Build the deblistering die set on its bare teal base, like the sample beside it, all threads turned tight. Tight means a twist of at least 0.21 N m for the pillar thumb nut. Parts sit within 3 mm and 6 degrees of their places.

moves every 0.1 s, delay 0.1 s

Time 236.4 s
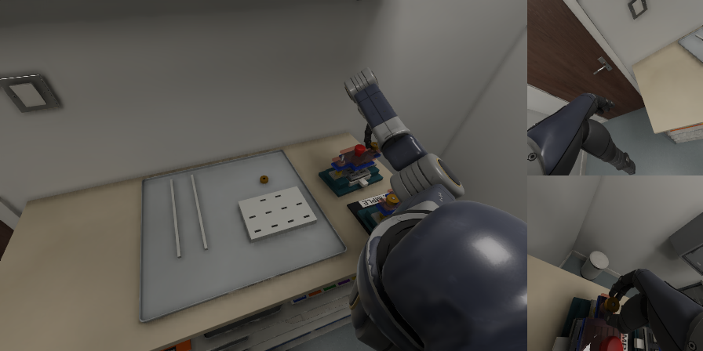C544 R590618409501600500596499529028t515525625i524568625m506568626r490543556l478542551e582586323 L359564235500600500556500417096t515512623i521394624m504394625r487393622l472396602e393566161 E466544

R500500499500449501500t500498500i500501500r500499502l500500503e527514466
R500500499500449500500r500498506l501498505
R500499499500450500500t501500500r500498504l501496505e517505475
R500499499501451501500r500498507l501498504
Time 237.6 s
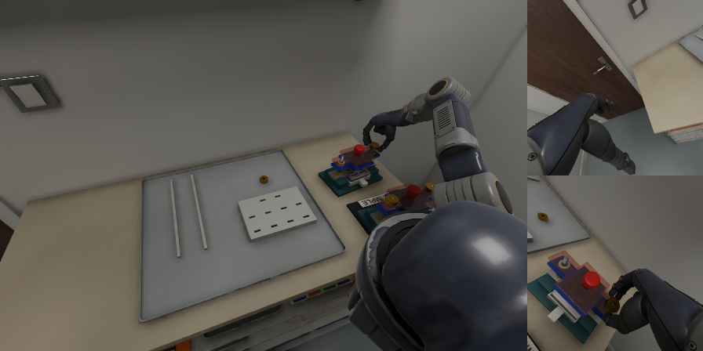C544 R590619408500600501436499577025t515526625i524566626m506566626r490540566l478539559e589581318 L359564236500600500556500417096t515512623i521394624m504394625r487393622l472396602e392566161 E466544

R500499499500504500500t500509498i499497499m500497498r500500497l501500498
R501500499500520500500t500507498i499498499e510510484
R500500499500536500500t501508498i499497499m500496498l501500497e510523476
R499499498500545500500t501510498i500497499r500500497e500532481
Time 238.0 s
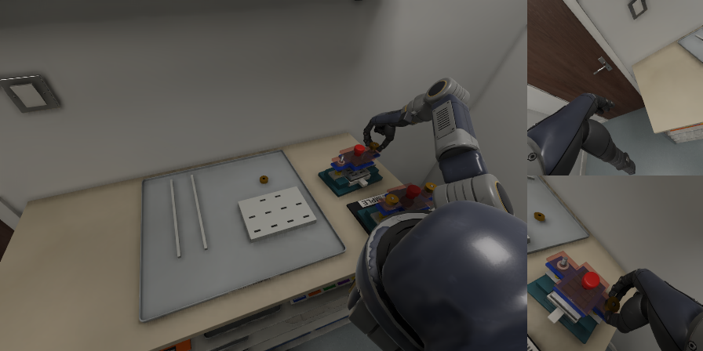C544 R590619408500600500453500588023t515528624i523565625m506566625r490540563l479539557e592587312 L359564235500600500556500417096t515512623i521394624m504394625r487393622l472396602e392566161 E466544

R500499499500548500500t502511497i500495499m499494498l500500498
R501499499500549500500t502515496i499493498m499492497r500500497l500500498
R500499499500550500500m499491497r500500497l500500498
R500499499500551500500t502515496i499492498m500490497l500501498
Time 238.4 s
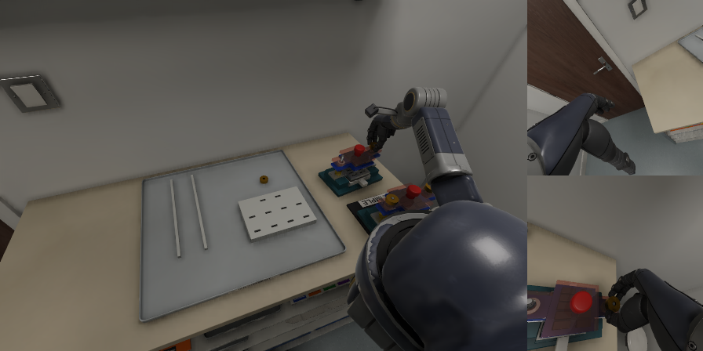C544 R590619408501600500522500598021t515529624i524565625m506566625r490540561l479539555e590594310 L359564236500600500556500417096t515512623i521394624m504394625r487393622l472396602e392566161 E466544

R501499499500552500500t502514496r500501497l500501498
R501499499500552500500t502513496m500491497l500501498
R501499499500551500500t501512496i499494498m500492497l500501498e475484534
R501499499500551500500t500511497m500493498r499501499
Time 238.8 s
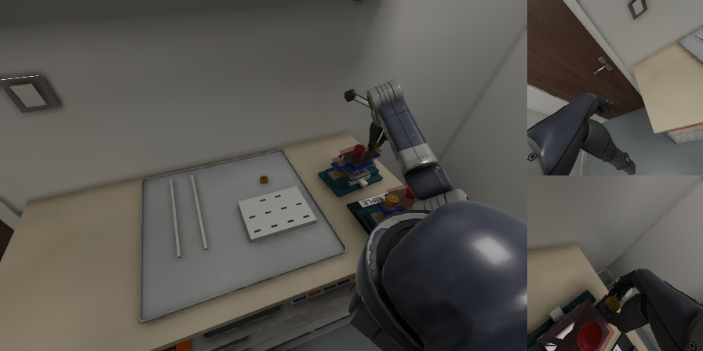C544 R590619409500600500584500555021t516529624i524565625m506566625r491541558l479541552e581590322 L359564235500600500556500417096t515512623i521394624m504394625r487393622l472396602e392566161 E466544

R501498498500550500500t500510498i499495499m500494498
R500498498500536499500t500505499i499498500m500498499r500501500
Rt500501500i500501500m500501500r501499500l500500501
R501499498500489500500t500499500i500502500m500502500
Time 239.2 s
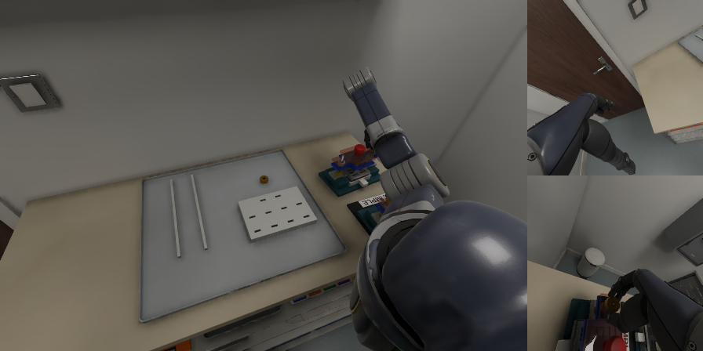C544 R590618408501600499600499498023t515528624i524565625m507566625r490542557l478541551e570583332 L359564235500600500556500417096t515512623i521394624m504394625r487393622l472396602e392565160 E466544

R501499498500466501500t500497500i500503500m500503500e528516476
R501499498500454501500t500497500i500503500m500503500
R501500498500449500500
R500500499500448500500t500498500i500502500r500500502l500499501e527516466
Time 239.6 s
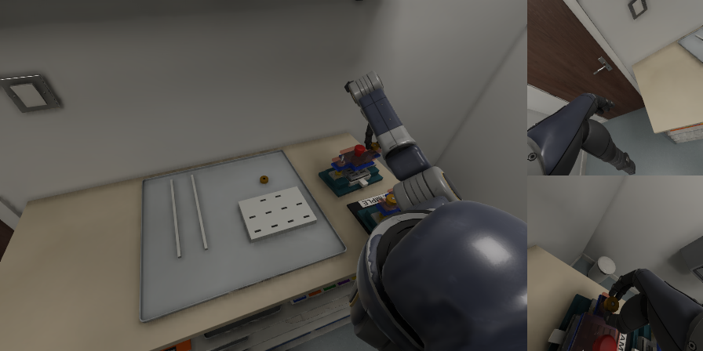C544 R590619408500600499589500546029t516525624i524568625m507570625r491540557l478541552e582591320 L359564235500600500556500417096t515512623i521394624m504394625r487393622l472396602e392566161 E466544

R499499500501449500500r499500504l500500502
R499499499501449501500t499499500r499499504l501498505
R500499499501448501500i500501500r499500506e513500483
R501499499501449500500l500500503
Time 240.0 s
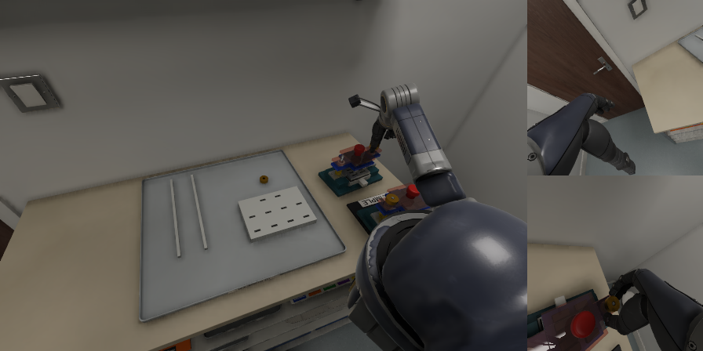C544 R590619408501600499522501598032t515524624i524570625m507570625r490540562l479539556e590594310 L359564236500600500556500417096t515512623i521394624m504394625r487393622l472396602e392566161 E466544

R501498499501451500500l500500502
R500499500501452501500r500500502l500500502
R500499500501455501500
R500499500501461500500t500505500i500495500m500495500
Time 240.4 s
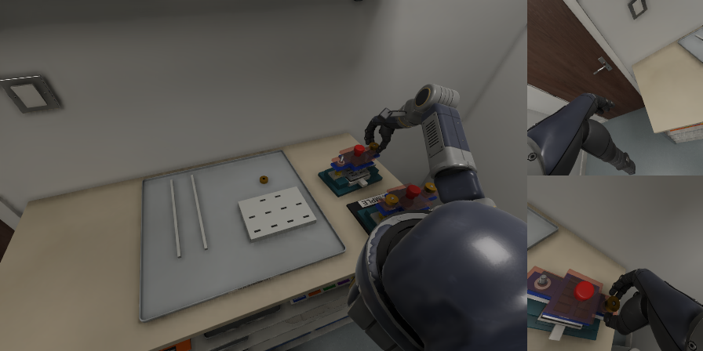C544 R590619409500600500460500592032t515523624i524570625m507570625r490540565l478539559e589588315 L359564236500600500556500417096t515512623i521394624m504394625r487393622l472396602e392566161 E466544

R500499499501477500500r500500501
R500499498500492500500t500505500m500495500
Rt500504499i499500500m499499499
Rt501511497i499497499m499496498r500501498l501500498
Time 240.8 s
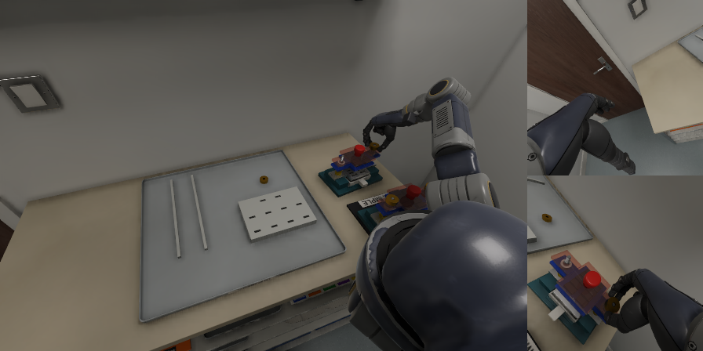C544 R590619408500600500436499577024t515527625i524566625m507567626r490540566l478539559e588583319 L359564235500600500556500417096t515512623i521394624m504394625r487393622l472396602e392566161 E466544

Rt502517494i499494498m499492496r500500497
Rt501515495l501500497
Rt501517495i499492498m500489496r500500497
Rt500512497i499495499m500492498r500500497l501500498
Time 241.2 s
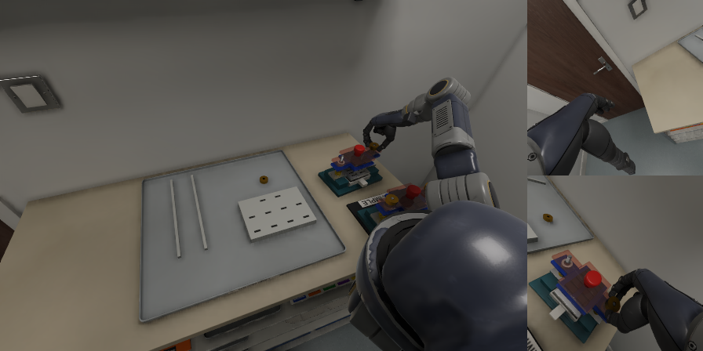C544 R590619408500600500436500577021t515529624i524565625m506566625r490540563l479539557e588583319 L359564236500600500556500417096t515512623i521394624m504394625r487393622l472396602e392566161 E466544

R500499500500505500500t501513497i499495499l500500498
R500499499500522500500r500500497l500500498
R501499499500538499500l500500498e512522474
R500499499500546500500t500512497i499497499m500494498r500501497l500501498e505525478
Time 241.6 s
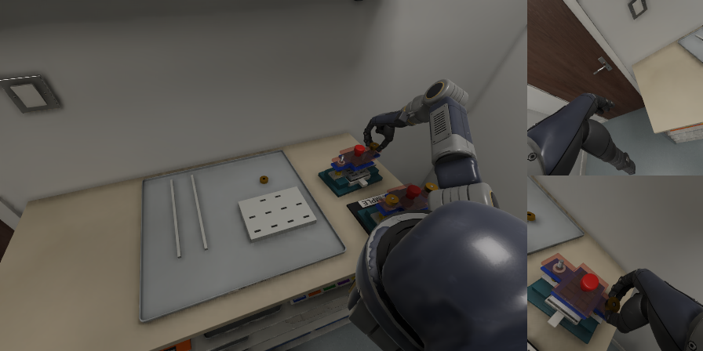C544 R590619408501600500462500592021t516529624i524564625m506566625r490540560l479539554e590589313 L359564236500600500556500417096t515512623i521394624m504394625r487393622l472396602e392566161 E466544

R500499499500548500500t500511497r500501497l500501498
R501499499500549500500l500501498
R501499499500550500500r500501498
R501499499501551500500
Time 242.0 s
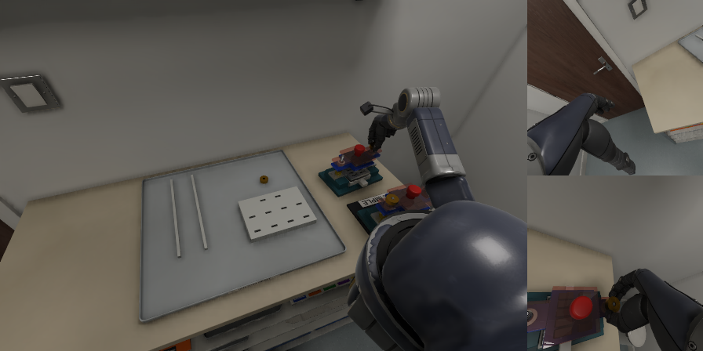C544 R590619408501600500542500591022t515529624i523565625m507567625r490541557l478541552e588595311 L359564236500600500556500417096t515512623i521394624m504394625r487393622l472396602e392566161 E466544

R501499499500552500500t500510497r500501499l500501499
R501499499500552500500t500508498r499501499
R501499498500551500500t500507498i500497499r499502499
R501499498500551500500e470478535
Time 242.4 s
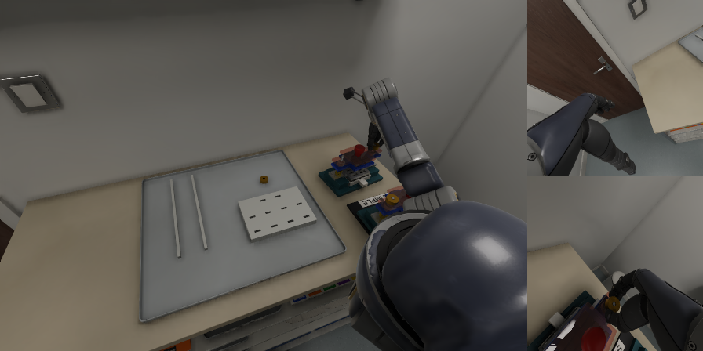C544 R590619409500600500589500545022t515529624i523565625m507566625r490542556l478542551e579592322 L359564235500600500556500417096t515512623i521394624m504394625r487393622l472396602e392566161 E466544

R501499498500550500500m500495498r500501500
R501499497500534499500t500503499i499499500m500498499
R500499497t499500500i500501500m500501500r500499500
R501499498500486500500t500498500i500502500m500502500
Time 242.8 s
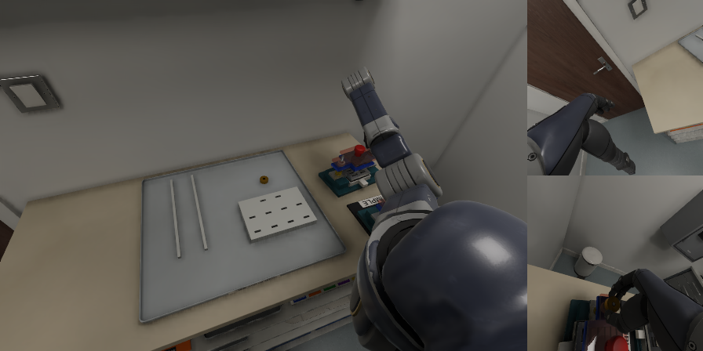C544 R590619408501600500600499497024t516528624i524566625m507567625r490543556l478542551e569584332 L359564235500600500556500417096t515512623i521394624m504394625r487393622l472396602e393566160 E466544

R501499498500464501500t499497500i500503500m500503500
R501499498500453501500i500503500m500503500e533522467
R500499499500449500500i500502500
R499500499500447500500t500499500r500499502l500499501
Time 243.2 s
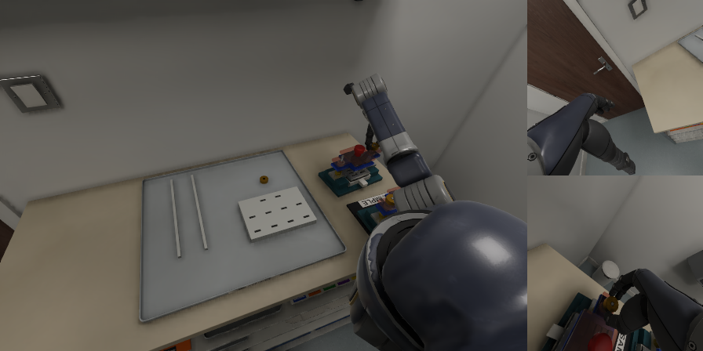C544 R590619409501600499583500556030t515525624i524569625m507570625r490542556l478542551e581593320 L359564235500600500556500417096t515512623i521394624m504394625r487393622l472396602e392566161 E466544

R499500499500448501500t500498500i500501500r500498506l501497503e522511470
R500499499501448501500l501498505
R501498500501448501500l500500504
R501499500501449501500r500500502l500500503
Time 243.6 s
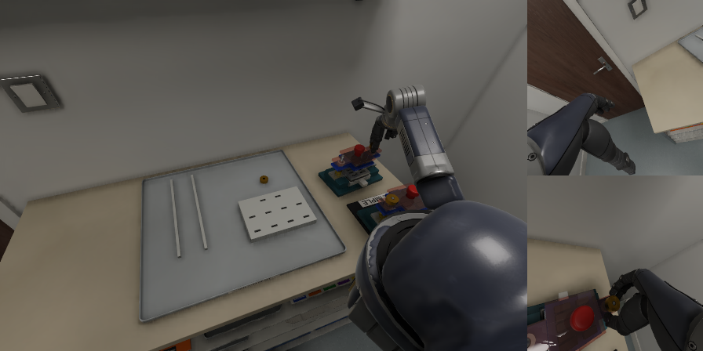C544 R590619408501600499520501598032t515523624i524570625m507570625r490540562l478539555e588595311 L359564236500600500556500417096t515512623i521394624m504394625r487393622l472396602e392566161 E466544

R501498500501451501500r500500502
R500498499502453501500r500500502l500500502
R500498499502455501500r500500502l501500502
R500499499501462500500t500504501i500496501m500495500r500500503l501500503
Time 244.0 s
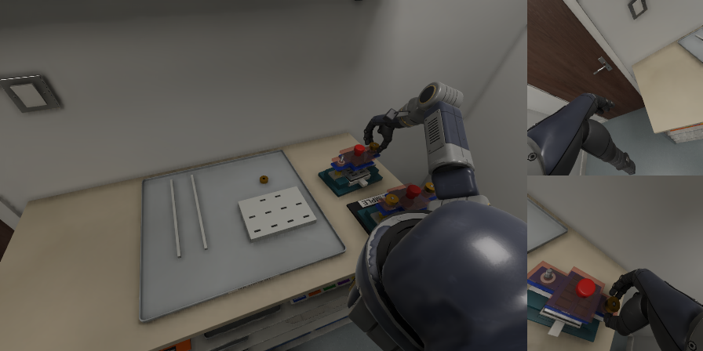C544 R590619408500600500452500587032t515523624i524570625m507570625r490540564l478539557e588589316 L359564236500600500556500417096t515512623i521394624m504394625r487393622l472396602e392566161 E466544

R500499500501479500500
Rt500504500i500496500m500495500
Rt500505499i500497499m499497499
R501499498500506499500t501512497i499495498m499495498r500500498l500500498e505503494
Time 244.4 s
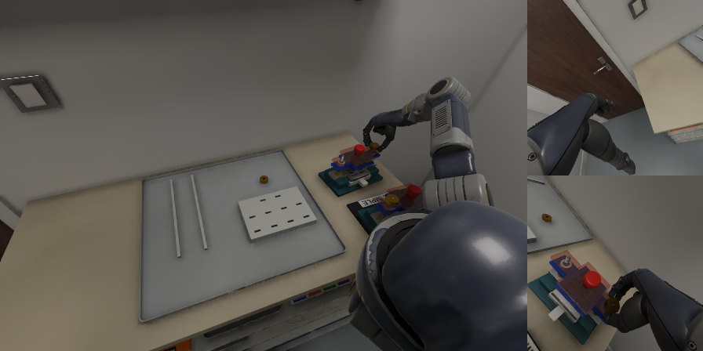C544 R590619409500600501436499577025t515526625i524566625m507566626r490540566l479539560e587584319 L359564235500600500556500417096t515512623i521394624m504394625r487393622l472396602e392566161 E466544

R501500498500523499500t501517495i499493498m499492497r500500497
R501499499500539500500l501500497
R500499499500546500500i499493498m500491497r500500497l501501497
R500499499500548500500t501514496r500500497
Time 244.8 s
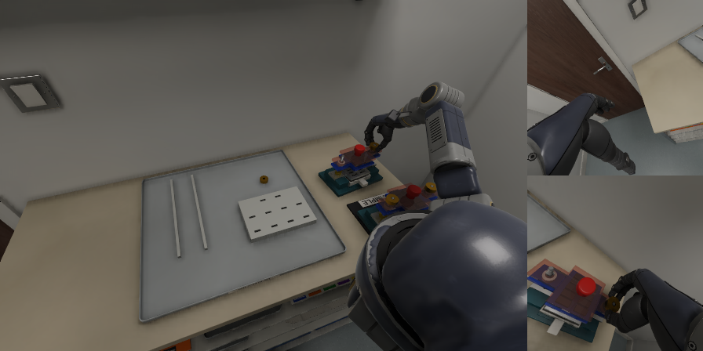C544 R590619409501600500480500598022t516529624i524565625m506566625r490540563l479539557e590593311 L359564235500600500556500417096t515512623i521394624m504394625r487393622l472396602e392566161 E466544

R500499499500550500500t501513496l500500498
R500499499500551501500r500500497l500500498e494502506
R500499499500551500500t500512497l500500498
R501499499500551500500m500492497r500501497l500501498
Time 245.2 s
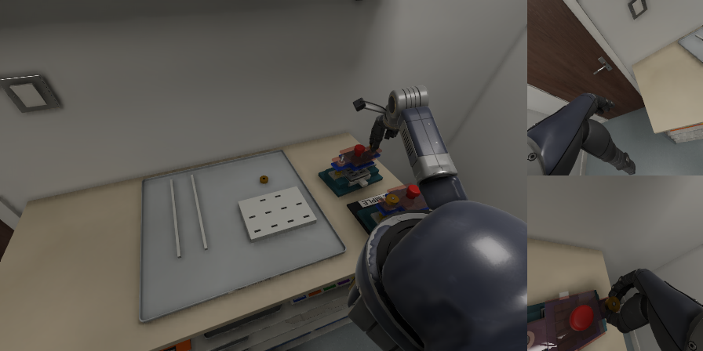C544 R590619409501600500552500585022t515529624i524565625m506566625r490540560l479540554e587595313 L359564235500600500556500417096t515512623i521394624m504394625r487393622l472396602e392566161 E466544

R501499498500551500500i499494499l500501498
R501499498500551500500e474483534
R501499498500551500500t500511497r500501498l500501498
R500499498500549500500t500509498i499496499m499494498r500501499
